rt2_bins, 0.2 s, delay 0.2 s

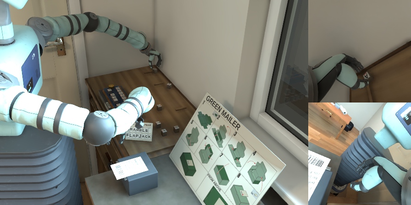R 361 -54 113, -3 -2 -100, -100 6 3, 30, tips 12 18 104, 21 61 106, 5 61 105. L 527 660 55, 0 0 -100, -79 -62 0, 30, tips 13 -18 104, 20 -61 105, 5 -60 105. Base. Camera 486 -1051 933, 2 84 -55, 100 -2 0

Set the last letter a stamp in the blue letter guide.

0 128 128 128 128 128 128 159 128 128 128 128 128 128 128 128 128 128 127 122 128 128 128 190 128 123 128 128 132 128 128 131 128 128 128 128
